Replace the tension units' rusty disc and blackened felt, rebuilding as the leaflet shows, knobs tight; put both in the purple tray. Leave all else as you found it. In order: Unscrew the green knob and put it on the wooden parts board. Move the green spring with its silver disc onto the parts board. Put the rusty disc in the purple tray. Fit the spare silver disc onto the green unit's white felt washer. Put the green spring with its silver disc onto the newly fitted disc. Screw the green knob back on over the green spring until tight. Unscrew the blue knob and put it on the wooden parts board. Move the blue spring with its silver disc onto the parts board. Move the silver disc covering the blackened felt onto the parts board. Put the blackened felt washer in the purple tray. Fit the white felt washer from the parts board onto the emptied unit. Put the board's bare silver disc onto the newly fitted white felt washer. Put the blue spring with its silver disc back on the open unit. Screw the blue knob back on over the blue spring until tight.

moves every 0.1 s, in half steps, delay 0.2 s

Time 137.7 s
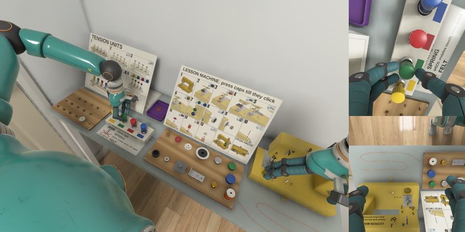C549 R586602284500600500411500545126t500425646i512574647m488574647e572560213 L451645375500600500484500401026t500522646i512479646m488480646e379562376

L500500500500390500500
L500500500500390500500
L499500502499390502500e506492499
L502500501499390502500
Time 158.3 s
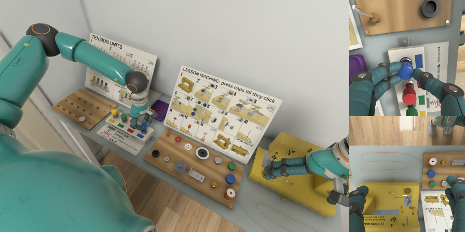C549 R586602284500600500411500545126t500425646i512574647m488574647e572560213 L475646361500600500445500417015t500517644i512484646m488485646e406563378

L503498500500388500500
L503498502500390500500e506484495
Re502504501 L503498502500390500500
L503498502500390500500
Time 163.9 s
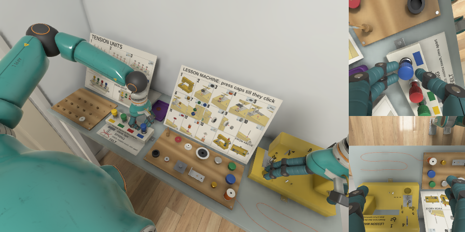C549 R586602284500600500411500545126t500425646i512574647m488574647e572561213 L475645361500600500414500449027t500522645i512478646m488479646e405564378

L502500501500526500500
L500500500500508500500
hold
hold
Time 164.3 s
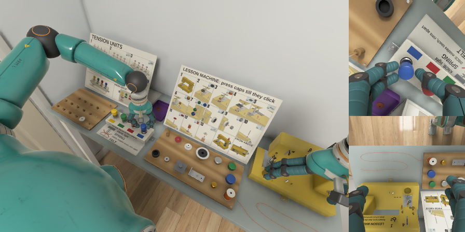C549 R586602284500600500411500545126t500425646i512574647m488574647e572561213 L475645361500600500401500489027t500522645i512478646m488479646e405565378

L500500500500498500500t500496500i500503500m500503500
L500500500500494500500t500495500i500504500m500504500
L500500500500490500500i500504500m500504500
L500500500500482500500t500501500i500504500m500504500
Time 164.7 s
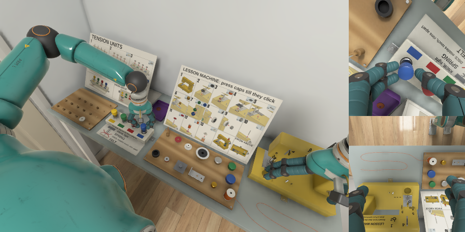C549 R586602284500600500411500545126t500425646i512574647m488574647e572561213 L475645361500600500401500489024t500521645i512480646m488480646e405565378

L500500500500462500500t500501500i500504500m500504500
L500500500500442500500t500496499i500501500m500502500e505488496
L500500500500418500500t500491497i500504498m500505498
L501498498500398500500t500487495i500508497m500508496
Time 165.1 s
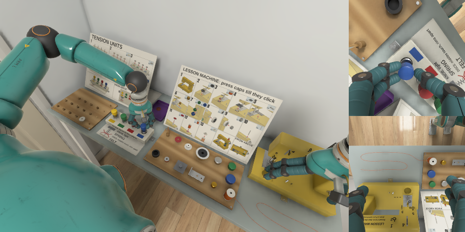C549 R586602284500600500411500545126t500425646i512574647m488574647e572561213 L475645361500600500405500468020t500520646i512483647m488483647e405565378

L501500498500390500500t500487495i500509496m500509496
L503498500500388500500i500510497m500509497e508488496
L503496500500388500500i500509497
L502496501500390500500
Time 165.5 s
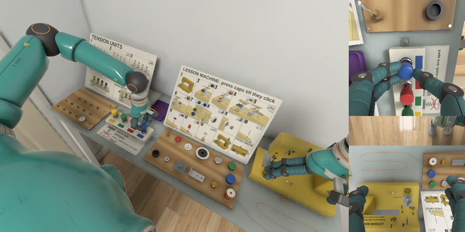C549 R586602284500600500411500545126t500425646i512574647m488574647e572561213 L475646361500600500452500412016t500517645i512484646m488484646e406563378

L502498501500390500500e502488497
L502498501500388500500
L502496501500390500500
L502498501500390500500e506486495
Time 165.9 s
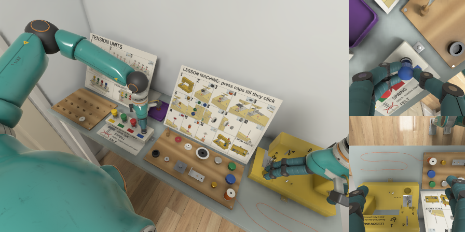C549 R586602284500600500411500545126t500425646i512574647m488574647e572561213 L475646361500600500533500406016t500517645i512484646m488484646e407561377

L502498501502388501500
L500496503502390501500
L500498503500390500500e504486495
L500498503500390500500
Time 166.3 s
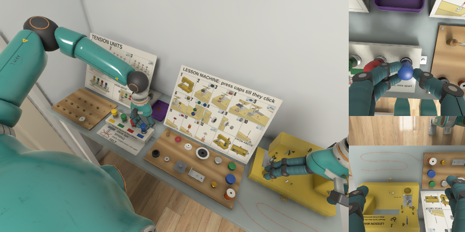C549 R586602284500600500411500545126t500425646i512574647m488574647e572561213 L476646361500600500592500461016t500517645i512484646m488484646e408558376

L500496503500390500500
L499496502500388500500e506480492
L499498502500388500500
L499498502500388500500
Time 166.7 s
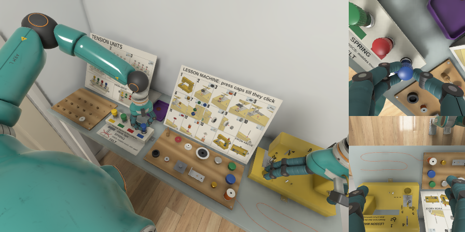C549 R586602284500600500411500545126t500425646i512574647m488574647e572561213 L476646362500600500591500540016t500517645i512484646m488484646e409555375

L499498502500390500500
L497496500500390500500e508478489
L497496500500390500500
L498496499499388502500
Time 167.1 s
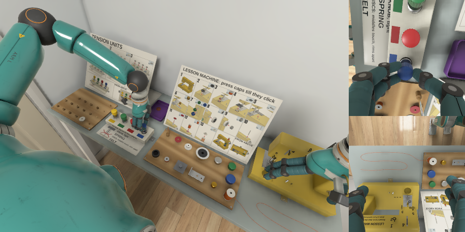C549 R586602284500600500411500545126t500425646i512574647m488574647e572561213 L476646362501600500532500595016t500517645i512483646m488484646e410552374

L498498499499390502500e512476487
L498498499500394500500
L500496500500416500500
L500496500500444500500
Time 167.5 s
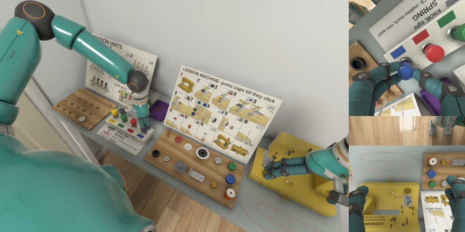C549 R586602284500600500411500545126t500425646i512574647m488574647e572561213 L475646362500600500452500588016t500517645i512483646m488484646e412547371

L501498498500472500500t500490497m500507498
Lt500492497i500508497m500506498
Li500507497m500505498
hold
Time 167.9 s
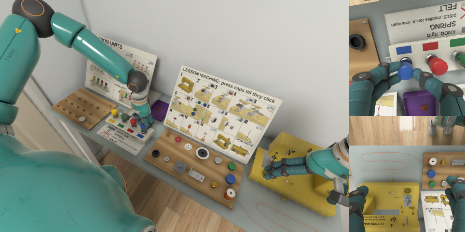C549 R586602284500600500411500545126t500425646i512574647m488574647e572561213 L475646362500600500424500565017t500517645i512484646m488484646e413544369

Lt500493498i500505498m500504499
Lt500498500i500502500m500501500
L500496500500506500500t500501500i500499500m500499500
L500498500500516500500t500502500i500498500m500498500
L500500500500532500500t500503500i500497500m500497500
L500500500500562500500m500497500
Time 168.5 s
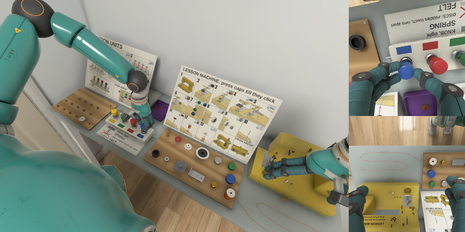C549 R586602284500600500411500545126t500425646i512574647m488574647e572561213 L475645362500600500427500568020t500519646i512482647m488483647e413544369

L500500500500590500500i500498500
L502500501500604500500m500498500
L500500503500606500500e490518510
L500500500500606500500i500499500
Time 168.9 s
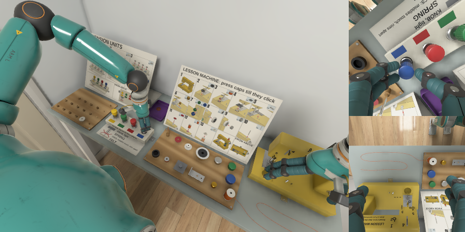C549 R586602284500600500411500545126t500425646i512574647m488574647e572561213 L475645362500600500470500596025t500522646i512480647m488480647e412547371

L501500498500606500500t500501500m500499500
L501502498500606500500e497516508
L503500500500606500500
L501500498500606500500
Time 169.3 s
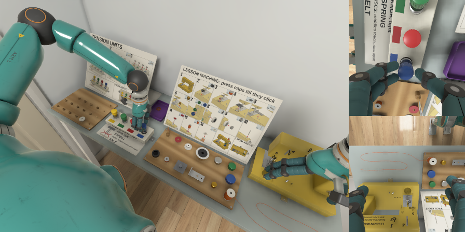C549 R586602284500600500411500545126t500425646i512574647m488574647e572561213 L476645362500600500547500588027t500522646i512479647m488479647e410552373

L498500499501606498500e491512506
L498500499501606498500
L501500498500606500500
L501502498500606500500e499514504
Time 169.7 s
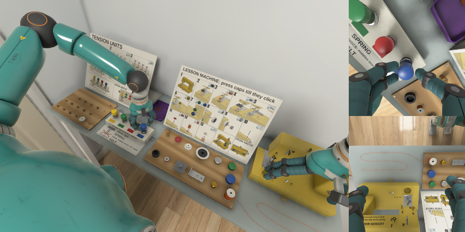C549 R586602284500600500411500545126t500425646i512574647m488574647e572561213 L476645362501600500596499527027t500523646i512479647m488479647e409555375

L501500498500606500500
L498500499500606500500
L498502499500606500500e495508504
L498500499500608500500
